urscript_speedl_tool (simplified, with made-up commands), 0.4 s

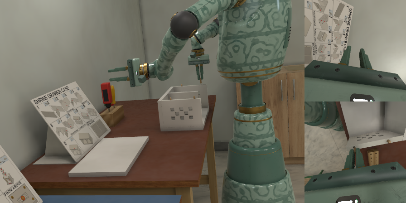R 228 308 1954, 1 100 1, -98 1 21, 6. L -188 185 1487, -100 1 7, -1 -100 0, 26. Base. Camera 1297, -2 21 98, 99 11 0

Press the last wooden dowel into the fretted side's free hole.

right: speedl(in_tool([0.000, -0.004, 0.024, 0.00, 0.00, 0.00]), a=5)
right: rq_move(255)
left: speedl(in_tool([0.000, 0.000, 0.000, 0.00, 0.00, 0.00]), a=5)
left: rq_move(195)
set_base([0.000, 0.000, 0.000])
